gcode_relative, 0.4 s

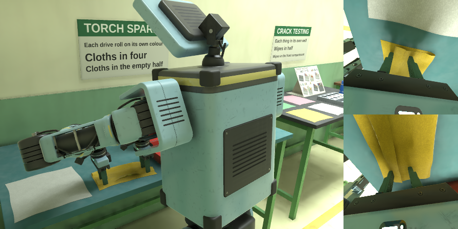R 357 16 15, -2 -13 -99, 99 -14 0, 39. L 383 215 15, -1 -13 -99, 99 -15 1, 39. Base. Camera -565 664 665, 72 -62 -32, -64 -76 4

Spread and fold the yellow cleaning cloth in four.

T1 G91 G1 X2.6 Y-2.0 Z11.4 A-0.3 B-0.6 C0.0 S39.6
T2 G91 G1 X3.4 Y1.0 Z12.5 A-0.1 B0.0 C0.2 S39.7
